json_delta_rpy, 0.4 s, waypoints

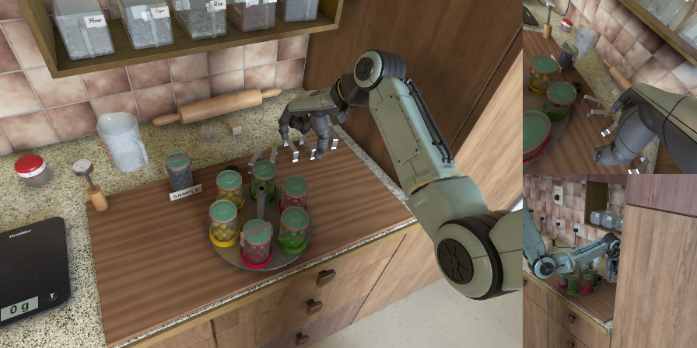R 654 -80 114, -1 1 -100, 95 31 0, 54, tips 20 7 148, 20 106 150, 8 53 90, -13 48 80. Base. Camera 185 336 654, 58 -38 -73, -51 -86 4

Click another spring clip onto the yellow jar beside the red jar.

{"arm": {"position": {"x": 50.2, "y": -67.8, "z": -35.7}, "rotation": {"roll": -0.6, "pitch": -0.4, "yaw": -21.3}, "thumb": {"thumb_x": 0.0, "thumb_y": -0.3, "thumb_z": 0.0}, "index": {"index_x": 0.0, "index_y": 0.2, "index_z": 0.0}, "middle": {"middle_x": 0.0, "middle_y": 0.0, "middle_z": 0.1}, "ring": {"ring_x": 0.0, "ring_y": 0.0, "ring_z": 0.4}}, "base": {"forward": -0.1, "left": 0.0, "turn_left": 0.0}}
